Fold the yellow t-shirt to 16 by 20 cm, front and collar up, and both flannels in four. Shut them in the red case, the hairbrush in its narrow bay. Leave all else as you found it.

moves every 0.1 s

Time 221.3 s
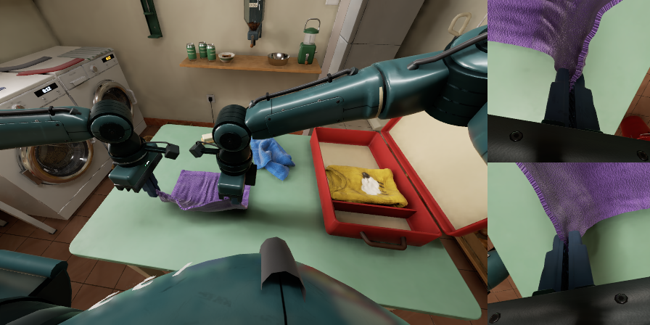C546 R495602315500600500515500599002e565521303 L441602323500600500485500401003e377534287 E509546

R504494521e501501500 L501493522
R504496520 L501495521
R503497518 L502497519e509492511
R503498517 L502499517e508494510
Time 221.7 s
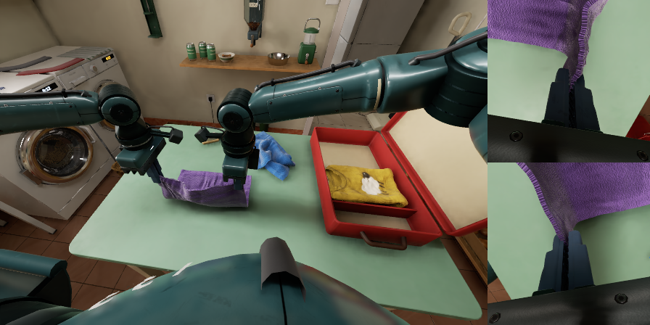C546 R497598325500600500515500599002e565522303 L442599332501600500485500401003e380531291 E509546

R503499515 L502499515
R502499513 L501499512
R501500511 L501500511
R501500510 L501500510
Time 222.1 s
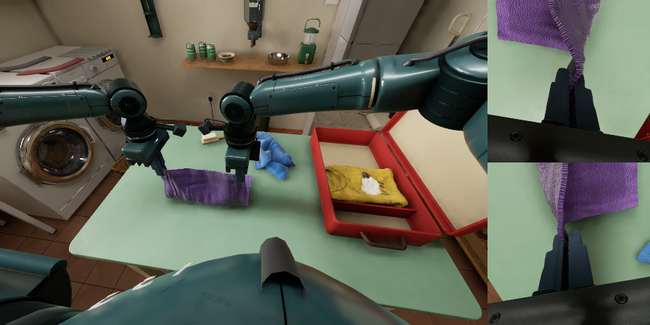C546 R498598330500600500515500599002e565523304 L442598338501600500485500401003e383530294 E509546

R501500506 L501500506
hold
hold
hold
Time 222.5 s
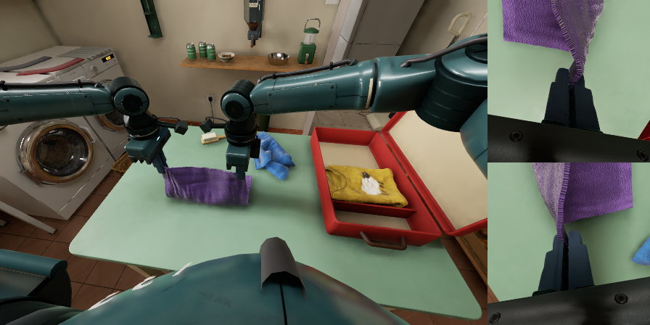C546 R498598332500600500515500599002e565524304 L443598340501600500485500401003e383530295 E509546

hold
R501501503 L500501504
R502503506 L501503507
R503505509 L501505509500500501500
R503507510 L501506510
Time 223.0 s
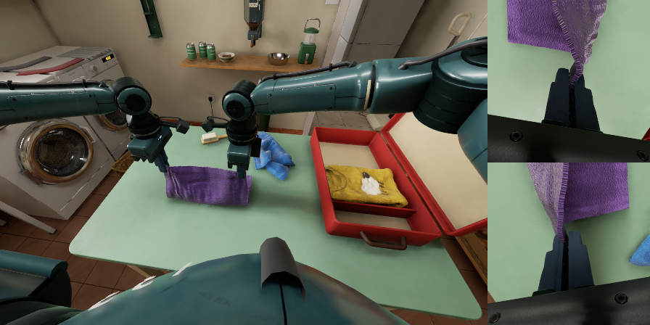C546 R498599334500600500515500599002e565525304 L443599342500600500485500401003e385531297 E509546

R503508511 L501507512
R504509513 L501509514
R504511514 L502511515
R504513514 L502513515501499500500
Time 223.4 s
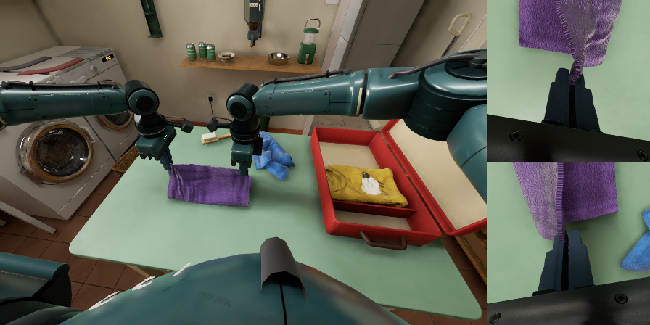C546 R500603339500600500515500599002e564529305 L443603348500600500485500401003e388532300 E509546

R504514514501500499500e495507501 L502514515
R504516514e493510502 L502516515
R504518514e494513502 L502518515
R504520514e495513501 L502520514
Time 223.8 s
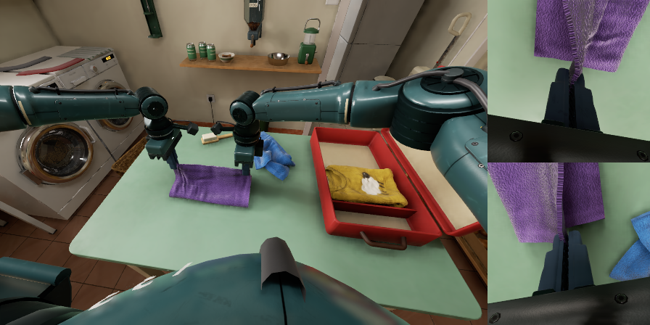C546 R502610345501600500514500599002e561534306 L444610354500600500486500401003e392534305 E509546

R503520512 L502519512
R502519509 L501518510
R502517508 L501517508
R501515506 L501515507e509502507
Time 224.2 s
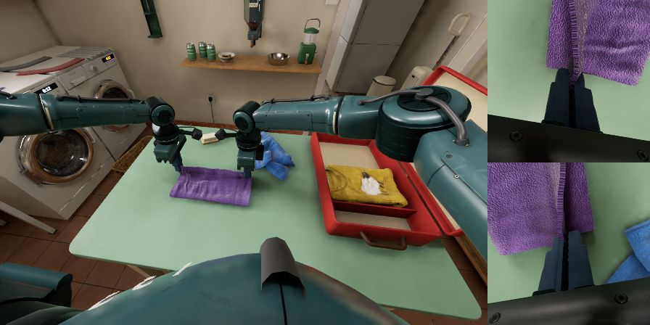C546 R503618349501600500514500599002e559539306 L445618359500600500486500401003e396538308 E509546

R501513505 L501512505e506503505
R501511503 L500510504e505505504
R500510503 L500510502
R500509502 L500509502
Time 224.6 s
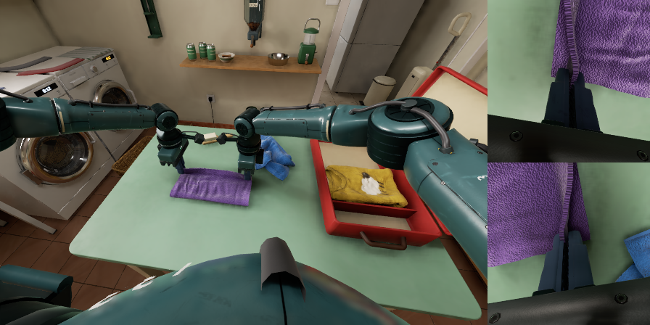C546 R503623351500600500514500599002e557543306 L445623360500600500486500401003e398539310 E509546

R500504502
hold
R500501500
hold
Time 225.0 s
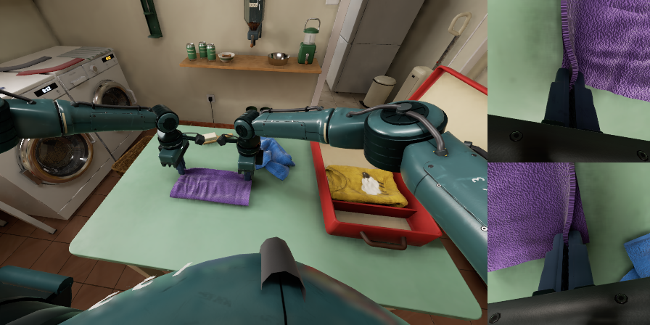C546 R503624351501600500514500599002e557544306 L445624361500600500486500401003e398540310 E509546

R500500500500500500510 L500500500500500501510
R500500501500500500505 L500500501500501501505
R501500502500500500505 L500500502500500500512
R501500502 L500500502
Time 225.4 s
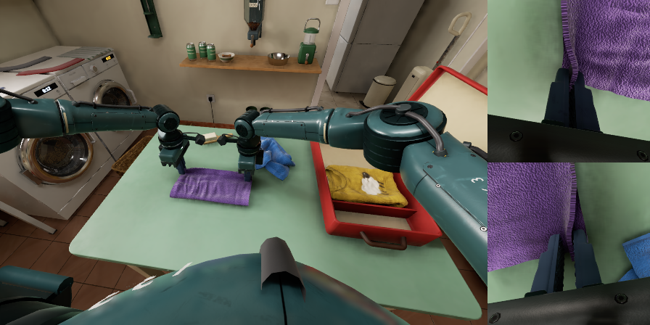C546 R503624352501600500514500599014e557544306 L445624361500600500486500401008e399540310 E509546

R500500503500500501508 L501500503500500500517
R500500503 L501500503
hold
R500500501
L500500500
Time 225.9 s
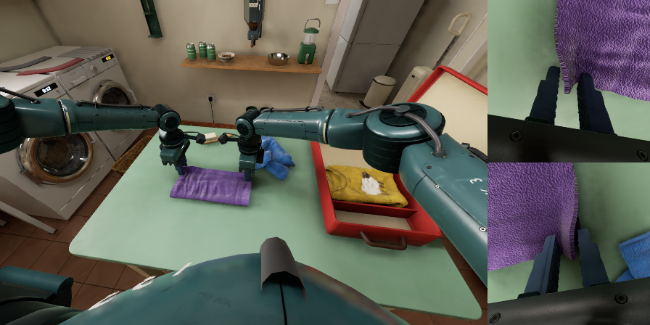C546 R503624353500600500514500599019e556545306 L446624362499600500485500401020e400540311 E509546

hold
hold
R501500506499501500503 L501500507499500500503
R502499512499501500505 L502499513499500499505
R502498512 L502497513
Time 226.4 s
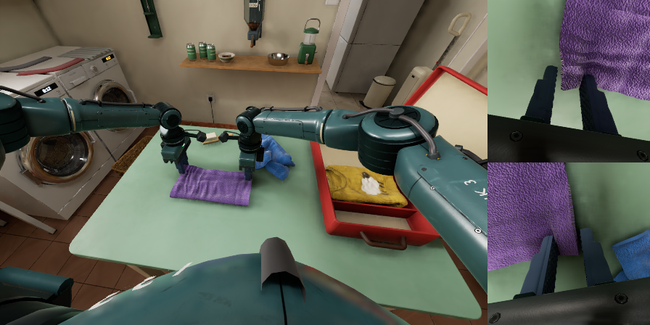C546 R504624356500600499515501599024e554546306 L446624365500600499485499401025e401541312 E509546

R501495509500502500503 L500495509
R500491504500504499500 L498490504
R498487500500507499503 L497485501500500500503
R496480497501509500500e503482501 L493478498
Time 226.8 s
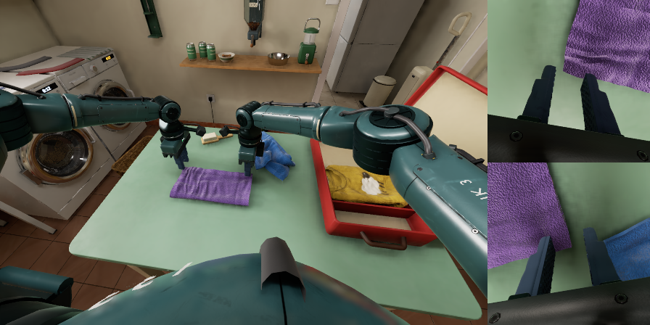C546 R503621358500600499521501598030e553545306 L446620367500600499485499401028e402540312 E509546

R495473495500510501504 L489472497
R493470493500511500500 L485467496e486483489
R491470492500512500503 L483466495
R491474491500515500500 L483469493
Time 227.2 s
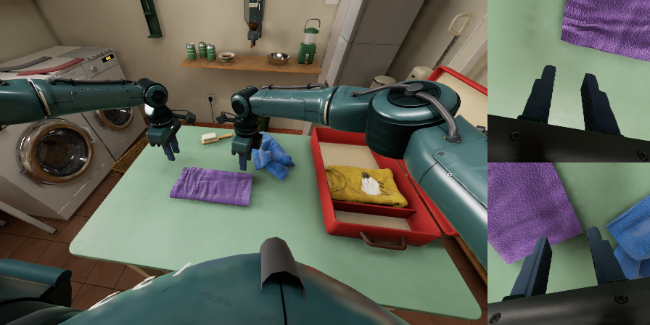C546 R501609355500600500536500593037e554536306 L440607365500600500485500401028e396534307 E509546

R490479491499518500503 L483474492500500500503
R489483490499519500500 L483477492
R488485489500519500500 L483480491
R488487489500519501500 L483483490
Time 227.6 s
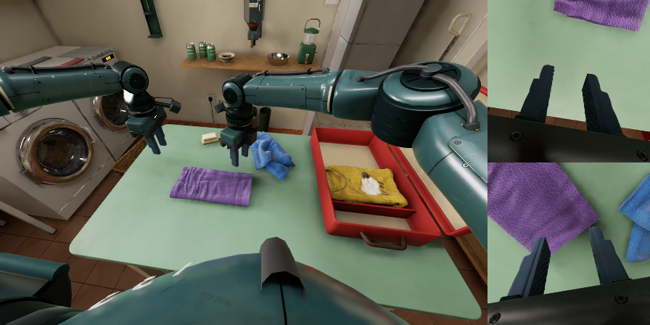C546 R497602351500600500557500582040e554531305 L433598362501600500485500401031e389531301 E509546

R488489489500517501503e495489499 L484485490
R489492489499515500500e494490498 L485488491
R490494490500514500500e494492499 L487490491
R491496492500512500500e496496499 L488492492
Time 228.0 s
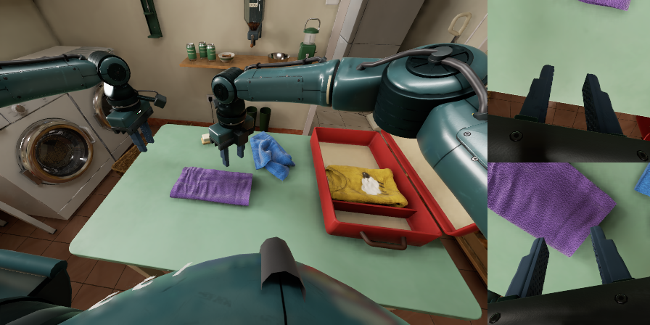C546 R492598347500600500575500566043e552527305 L427592358501600500485500401031e384530296 E509546

R492497493500510500500e496496499 L490494492
R493498494500508500500e496496499 L491496493
R494499494500507500503 L492497494
R496500496 L495498497
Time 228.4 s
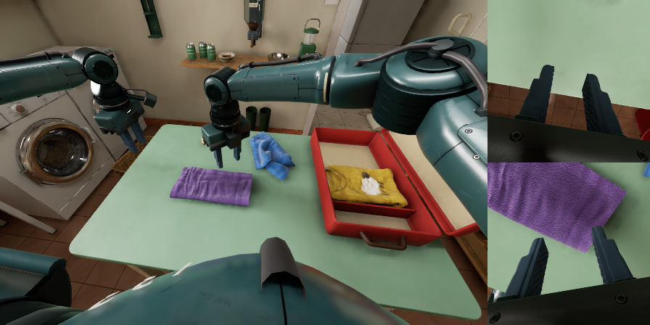C546 R489596344500600500585500553046e550525304 L422589355500600500485500401031e381530292 E509546

hold
hold
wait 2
R500500500500501500500
L500500500
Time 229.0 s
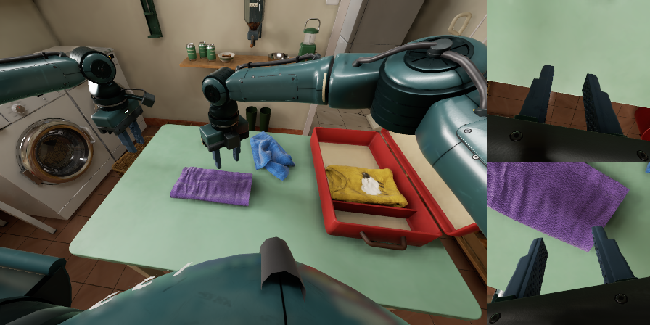C546 R488596343500600500585500552046e550525304 L422589354500600500485500401031e381530292 E509546

hold
hold
R497500501500502500500
R494501501500506500500
R492503501499508500500
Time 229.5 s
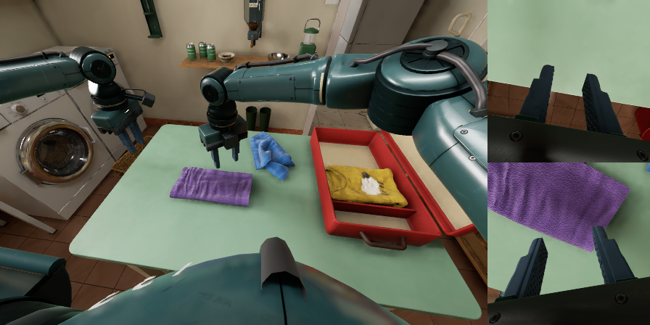C546 R487597343500600500587500549046e549525304 L422589354500600500485500401031e381530292 E509546

R492504501500509500500
R490505501500511501500
R489506502500513501500
R488509502500514500500
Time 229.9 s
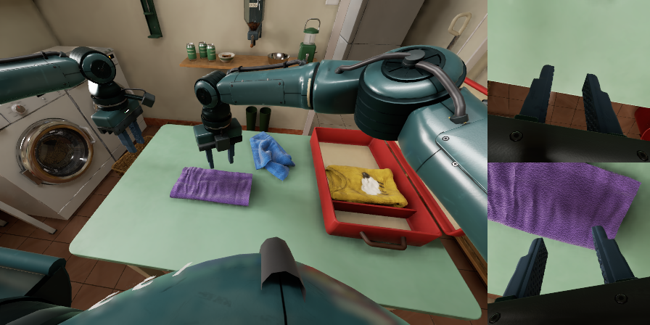C546 R483599344499600500594501534046e545528304 L422589354500600500485500401031e381530292 E509546

R488511502500516500497
R487514502500518500500e484508497
R488516502500519500500e482508497
R489518502500519500500e485514498
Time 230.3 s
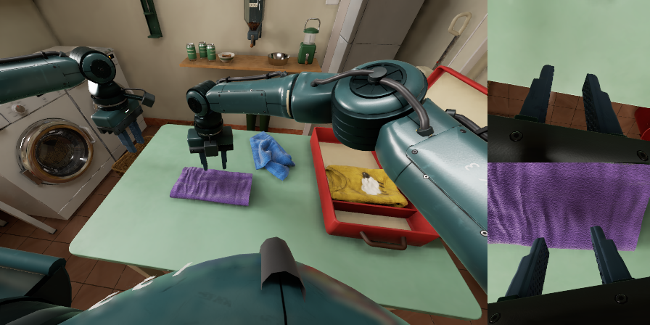C546 R478603345500600500599500513043e537531303 L422589354500600500485500401031e381530292 E509546

R491519502500518500500e489520499
R493519501500514500500
R494519501500510500500
R495519502500506500500
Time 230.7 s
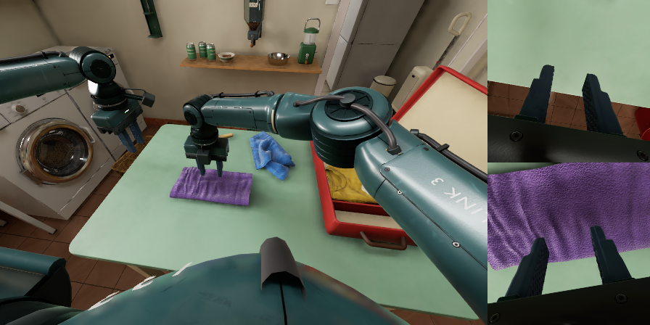C546 R475611345500600500599500489043e533539302 L422589354500600500485500401031e381530292 E509546

R497520502e495525498
R498519501e500529498
R499518501e500530497
R499515500501499500500e501532496
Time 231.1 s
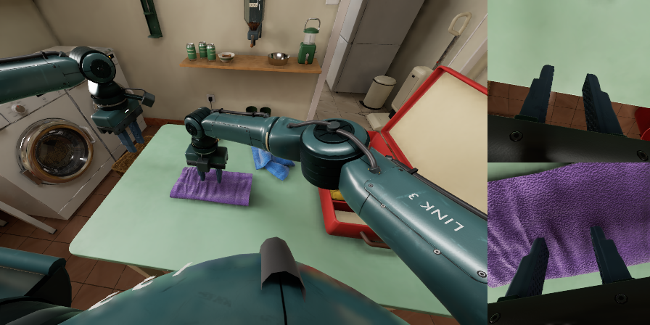C546 R473620346500600500599500486043e531550301 L422589354500600500485500401031e381530292 E509546

R500514500500500500500e500532494
R502508501e499521496
R501503501
hold
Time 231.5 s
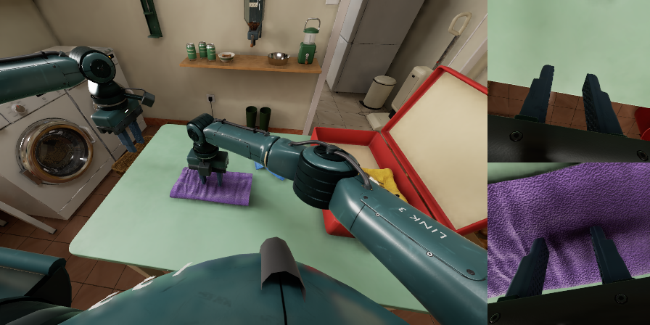C546 R473624346499600500599501486043e531559300 L422589354500600500485500401031e381530292 E509546

hold
R500500500
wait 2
R500502500
R501503500
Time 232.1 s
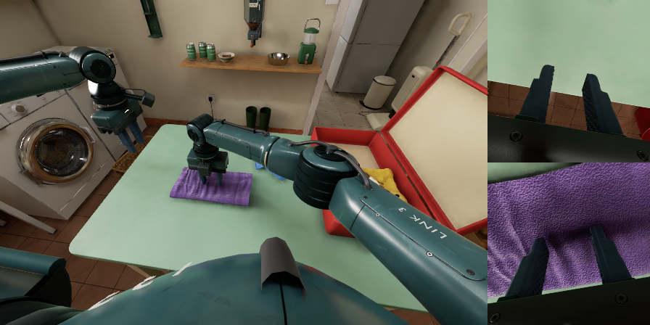C546 R473624347499600500599501486043e531559300 L422589354500600500485500401031e381530292 E509546

R500504499
R500504499
R500503500
R501502501
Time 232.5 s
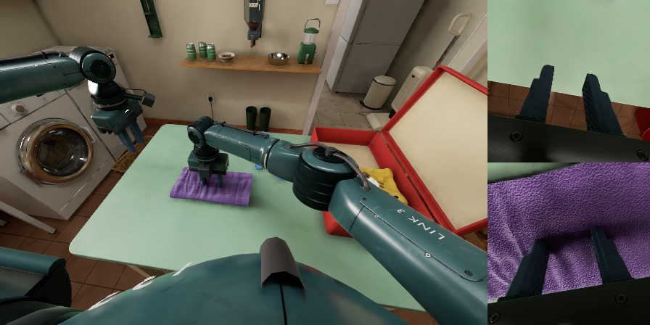C546 R473625346499600500599501486043e531560299 L422589354500600500485500401031e381530292 E509546

hold
hold
hold
R501501500500500500494
R501503499
